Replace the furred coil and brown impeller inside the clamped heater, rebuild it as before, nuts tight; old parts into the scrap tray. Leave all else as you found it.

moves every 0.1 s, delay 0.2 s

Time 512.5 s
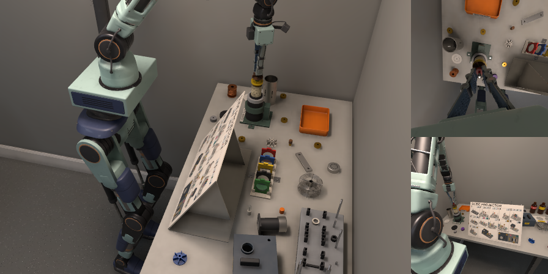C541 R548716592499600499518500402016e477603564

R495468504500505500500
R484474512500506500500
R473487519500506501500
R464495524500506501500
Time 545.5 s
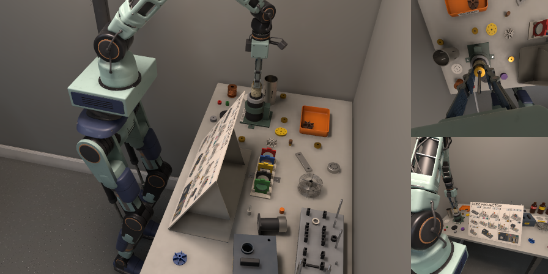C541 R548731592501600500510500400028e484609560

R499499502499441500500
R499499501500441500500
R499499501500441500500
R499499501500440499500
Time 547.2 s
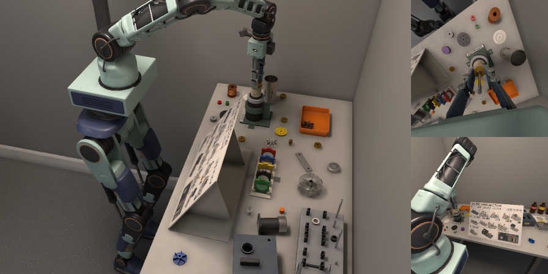C541 R548731592500600500548501588030e491624538

R500500500500556500500
R500500500500558500500
R500500500501559500500
R500499500501559501500e495489515
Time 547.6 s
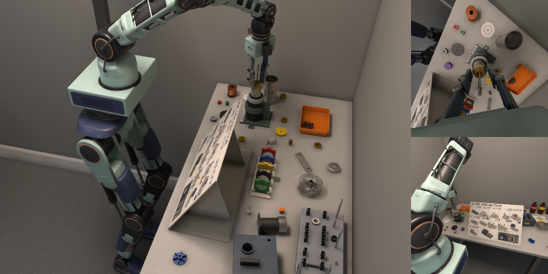C541 R548731592500600500588500547043e489620543

R500499499500559501500
R500500499500559501500
R500500501500559500500
R500499500500559500500
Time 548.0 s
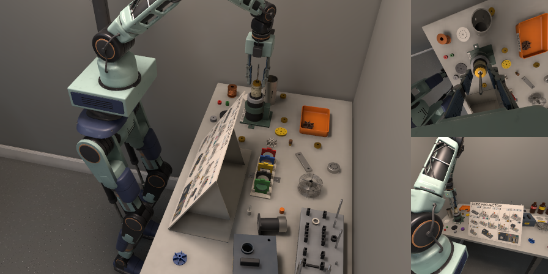C541 R548731592500600500587500450043e487613553

R500499500500559500500e496493516
R500500500500558501500
R500500500500558501500
R501500500500558500500
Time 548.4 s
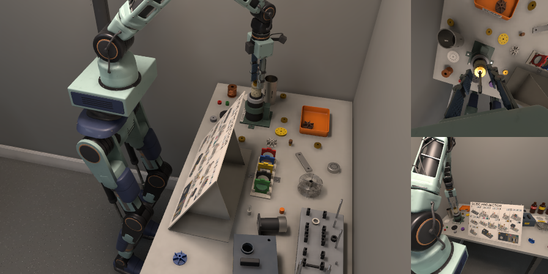C541 R548731592500600500514500401043e485610561

R500500500500557500500
R500500500500557500500
R500499500500559500500
R500499500500559500500
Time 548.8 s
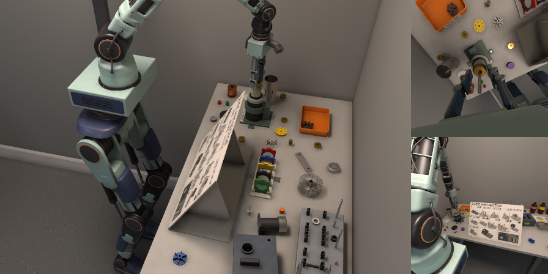C541 R548731592500600500433500426043e483608569

R500500499500559500500e497498514
R500500500500559500500
R499500500500558500500
R500499500500554500500
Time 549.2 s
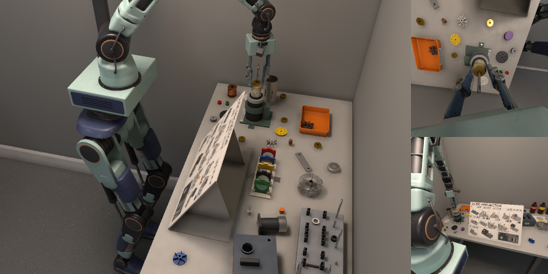C541 R548730592500600500400500496043e482607574

R500500500500533500500
R500500499500512500500
hold
R500500500
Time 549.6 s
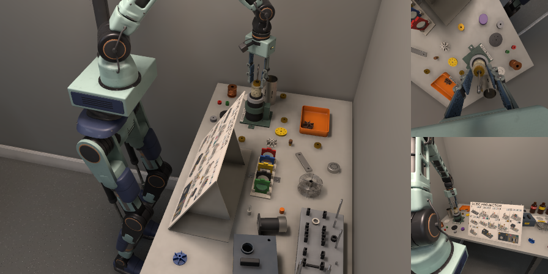C541 R548730592500600500423500563043e480606580

R500500501500499500460
R500500501500500500460
R500500500500500500460
R500500500500500500462
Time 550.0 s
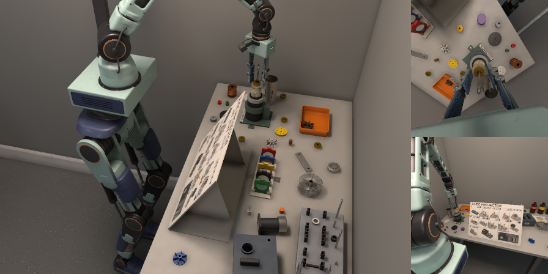C541 R548730592500600500424500565043e480606580

hold
hold
R499500500500496500500
R499500500500475500500
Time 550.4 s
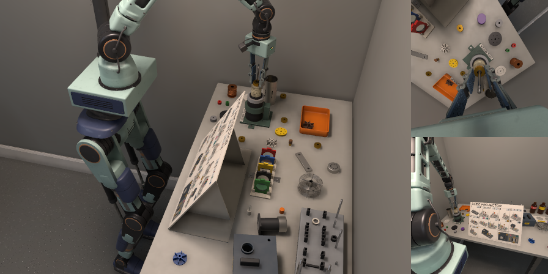C541 R548730592500600500424500565029e480606581

R499500500500453500500
R499500500500442500500
R499500501500440500500e504502480
R499500501500441500500
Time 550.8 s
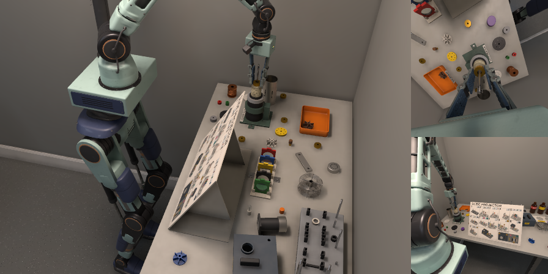C541 R548730592500600500406500534029e481606578

R499500500500442500500
R499500500500441500500
R499500500500441500500
R500500501500441500500
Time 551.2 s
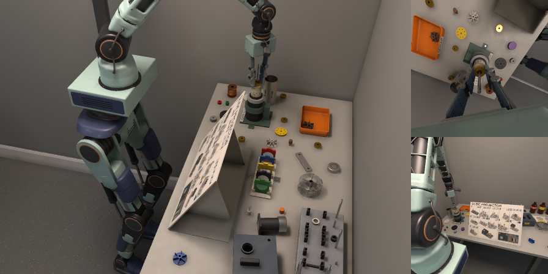C541 R548730592500600500415500447029e482607570

R500500501500442500500e504505479
R500500501500441500500
R500500501500441500500
R500500501500442500500
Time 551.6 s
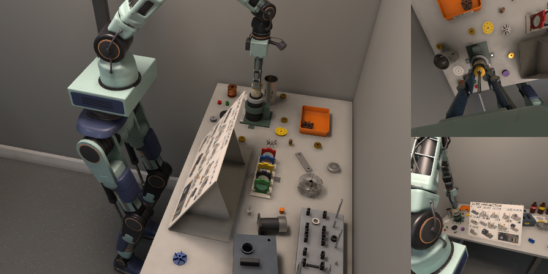C541 R548730592500600500487500401029e484609562

R500500501500441500500
R500500501500442499500
R500500501500441499500e505511479
R500500501500441499500
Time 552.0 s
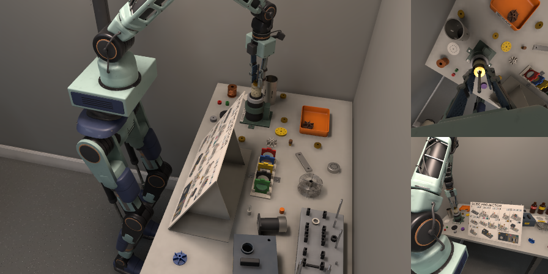C541 R548730592500600500569500428029e486612554

R500500501500441499500
R500500501500441499500
R499500501500441499500
R499500501500442499500e505515480
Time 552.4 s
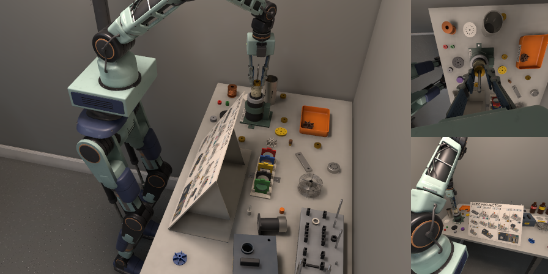C541 R548730592500600500600500509029e488617546

R499500501501445499500
R499500501501466500500
R499500501501488500500
hold
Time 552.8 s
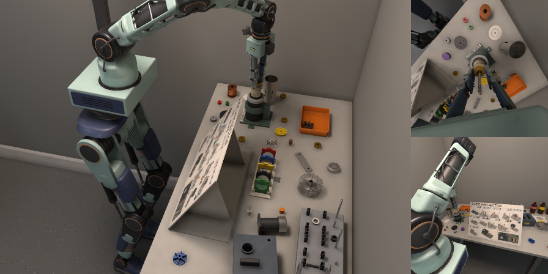C541 R548730592500600499557501582029e491623538

hold
R499501501501501500514
R499502501501505500500
R500502500501525500500
